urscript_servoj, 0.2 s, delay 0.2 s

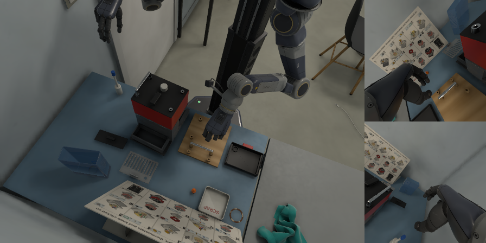R joints 69 47 -46 120 59 -89 -2, 460 -273 421, 24 9 -97, 91 33 26, 70, tips 15 4 124, 24 89 125, 7 89 125, -10 40 66, -21 39 59. L joints 91 25 -106 119 6 -78 34, 421 219 208, 0 -1 -100, -99 -16 0, 18, tips 14 -30 124, 23 -63 125, 7 -63 125, -10 -40 66, -21 -39 59. Torso joints 728. Base. Camera 825 400 1068, -37 -31 -88, -68 73 4
servoj([1.2007, 0.8120, -0.8090, 2.0928, 1.0303, -1.5518, -0.0336]) # right
rq_move(68) # right
set_thumb([0.015, 0.004, 0.124]) # right
set_index([0.024, 0.089, 0.125]) # right
set_middle([0.007, 0.089, 0.125]) # right
set_ring([-0.010, 0.040, 0.066]) # right
set_little([-0.021, 0.039, 0.059]) # right
servoj([1.5944, 0.4447, -1.8515, 2.0697, 0.0982, -1.3595, 0.5859]) # left
rq_move(208) # left
set_thumb([0.014, -0.030, 0.124]) # left
set_index([0.023, -0.063, 0.125]) # left
set_middle([0.007, -0.063, 0.125]) # left
set_ring([-0.010, -0.040, 0.066]) # left
set_little([-0.021, -0.039, 0.059]) # left
set_torso([0.728])
set_base([0.000, 0.000, 0.0000])

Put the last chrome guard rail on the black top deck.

servoj([1.2014, 0.8102, -0.8100, 2.0927, 1.0291, -1.5508, -0.0352]) # right
servoj([1.5998, 0.5478, -2.0902, 1.8692, -0.0712, -1.2034, 1.0272]) # left
set_thumb([0.015, -0.031, 0.124]) # left
set_base([0.000, 0.000, 0.0003])
